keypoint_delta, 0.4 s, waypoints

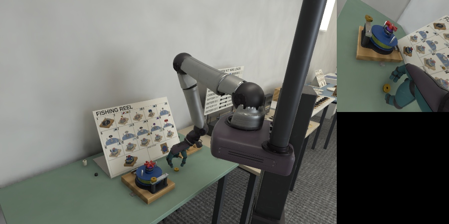R 85 692 1036, 0 100 0, -100 0 -9, 40, tips 15 19 124, 24 74 125, 6 74 125, -10 40 66, -21 39 60. Base. Camera 732, 2 35 94, 100 -6 0

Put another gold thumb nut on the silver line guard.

R499526498500500501500500501t500500500i500500500m500500500r500500500l499501499 B500500500
